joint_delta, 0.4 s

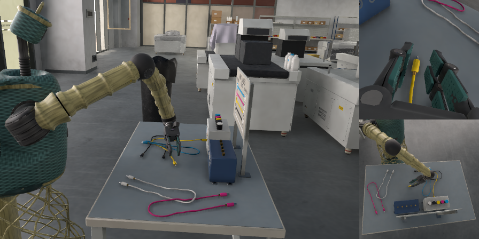R joints 118 -10 34 85 117 97 162, 724 -32 66, -9 -84 -53, -99 10 0, 32. Torso joints 586. Base. Camera 265 -1497 726, 30 91 -30, 95 -30 3

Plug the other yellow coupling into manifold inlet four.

R490497492499502495509500 T501 B500500500
